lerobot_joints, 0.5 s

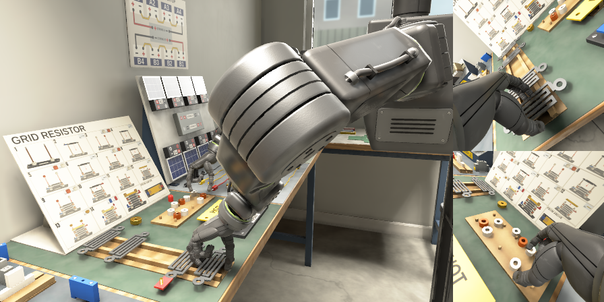R joints 99 26 -141 86 63 -4 77, 578 -84 51, -13 32 -94, 93 37 0, 29, tips 13 11 104, 13 67 105, 6 37 62, -9 33 55, -18 33 50. L joints 75 68 -121 132 10 -59 95, 387 237 22, 0 0 -100, -100 2 0, 47, tips 13 -9 105, 20 -69 106, 5 -69 106, -8 -34 56, -17 -33 50. Torso joints 740. Base. Camera 135 765 378, 37 -90 -22, -93 -38 -2
{"right_j1.pos": 98.6, "right_j2.pos": 25.6, "right_j3.pos": -141.4, "right_j4.pos": 85.6, "right_j5.pos": 62.5, "right_j6.pos": -3.5, "right_j7.pos": 77.2, "right_grip.pos": 35, "right_thumb_x.pos": 12.8, "right_thumb_y.pos": 10.8, "right_thumb_z.pos": 104.4, "right_index_x.pos": 12.8, "right_index_y.pos": 67.1, "right_index_z.pos": 105.1, "right_middle_x.pos": 5.6, "right_middle_y.pos": 36.9, "right_middle_z.pos": 62.1, "right_ring_x.pos": -8.5, "right_ring_y.pos": 33.5, "right_ring_z.pos": 55.2, "right_little_x.pos": -17.7, "right_little_y.pos": 33.0, "right_little_z.pos": 49.9, "left_j1.pos": 75.4, "left_j2.pos": 68.1, "left_j3.pos": -121.3, "left_j4.pos": 131.8, "left_j5.pos": 10.1, "left_j6.pos": -58.9, "left_j7.pos": 95.4, "left_grip.pos": 58, "left_thumb_x.pos": 12.6, "left_thumb_y.pos": -9.5, "left_thumb_z.pos": 104.8, "left_index_x.pos": 20.1, "left_index_y.pos": -69.3, "left_index_z.pos": 105.7, "left_middle_x.pos": 5.2, "left_middle_y.pos": -69.0, "left_middle_z.pos": 105.5, "left_ring_x.pos": -8.1, "left_ring_y.pos": -33.9, "left_ring_z.pos": 55.6, "left_little_x.pos": -17.3, "left_little_y.pos": -32.9, "left_little_z.pos": 50.1, "t1.pos": 740.3, "forward.pos": 0.0, "left.pos": 0.0, "turn_left.pos": 0.0}

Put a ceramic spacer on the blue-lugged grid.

{"right_j1.pos": 95.1, "right_j2.pos": 26.6, "right_j3.pos": -137.8, "right_j4.pos": 84.5, "right_j5.pos": 60.1, "right_j6.pos": -5.5, "right_j7.pos": 76.6, "right_grip.pos": 26, "right_thumb_x.pos": 12.8, "right_thumb_y.pos": 15.8, "right_thumb_z.pos": 104.4, "right_index_x.pos": 12.7, "right_index_y.pos": 62.1, "right_index_z.pos": 105.1, "right_middle_x.pos": 5.6, "right_middle_y.pos": 36.6, "right_middle_z.pos": 61.9, "right_ring_x.pos": -8.6, "right_ring_y.pos": 33.4, "right_ring_z.pos": 55.2, "right_little_x.pos": -18.2, "right_little_y.pos": 33.0, "right_little_z.pos": 49.3, "left_j1.pos": 75.4, "left_j2.pos": 68.1, "left_j3.pos": -121.3, "left_j4.pos": 131.9, "left_j5.pos": 9.6, "left_j6.pos": -58.9, "left_j7.pos": 95.1, "left_grip.pos": 47, "left_thumb_x.pos": 12.6, "left_thumb_y.pos": -14.5, "left_thumb_z.pos": 104.8, "left_index_x.pos": 20.1, "left_index_y.pos": -65.3, "left_index_z.pos": 105.7, "left_middle_x.pos": 5.2, "left_middle_y.pos": -64.0, "left_middle_z.pos": 105.5, "left_ring_x.pos": -8.9, "left_ring_y.pos": -33.9, "left_ring_z.pos": 55.6, "left_little_x.pos": -17.8, "left_little_y.pos": -32.5, "left_little_z.pos": 49.7, "t1.pos": 740.2, "forward.pos": -0.2, "left.pos": -0.1, "turn_left.pos": 0.0}
